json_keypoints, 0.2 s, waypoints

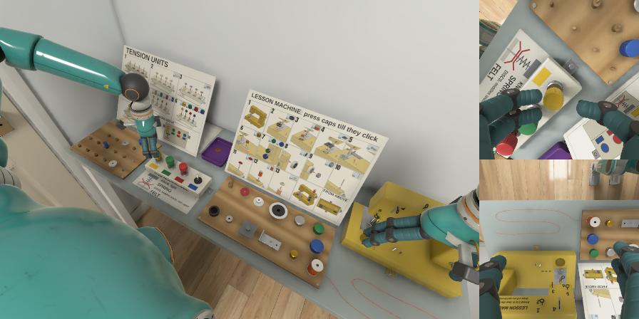R 355 -466 245, 0 0 -100, 0 100 0, 126, tips 0 -75 146, 12 74 147, -12 74 147. L 446 243 77, 0 0 -100, 80 60 0, 36, tips 0 28 130, 12 -26 130, -12 -26 130. Base. Camera 78 -225 656, 61 25 -75, 44 -90 6
{"right": {"points": [355.3, -466.3, 364.9, 355.3, -539.5, 245.0, 355.4, -393.4, 244.9], "thumb": [0.0, -74.9, 145.6], "index": [11.5, 73.6, 146.7], "middle": [-11.5, 73.6, 146.7]}, "left": {"points": [446.1, 242.8, 197.3, 468.4, 259.6, 77.3, 423.1, 225.8, 77.4], "thumb": [0.0, 27.6, 129.6], "index": [11.5, -26.0, 130.5], "middle": [-11.5, -26.0, 130.5]}, "base": [0.0, 0.0, 0.000]}

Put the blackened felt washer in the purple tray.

{"right": {"points": [355.2, -466.5, 364.9, 355.2, -539.6, 244.9, 355.4, -393.5, 244.9]}, "left": {"points": [443.3, 192.8, 199.3, 465.8, 209.1, 79.2, 420.1, 175.2, 79.5], "thumb": [0.0, 27.5, 129.6], "index": [11.5, -26.1, 130.4], "middle": [-11.5, -26.6, 131.3]}}
